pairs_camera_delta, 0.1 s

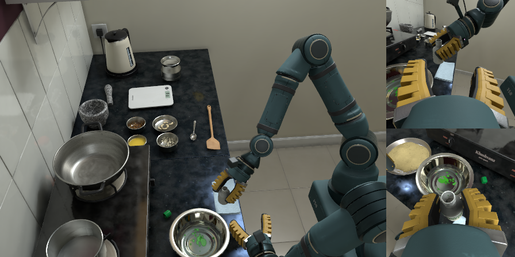R 97 209 1116, -60 79 6, -70 -56 44, 35. L 163 272 1016, -21 -61 76, 98 -16 13, 67. Camera 1073, -2 -74 -67

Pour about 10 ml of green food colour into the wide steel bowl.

R: position x=+22 y=-13 z=+4 rotation rx=-7.6 ry=-0.6 rz=+0.1 grip=-5 | L: position x=-9 y=+0 z=+41 rotation rx=+2.7 ry=+0.7 rz=+2.1 grip=-1
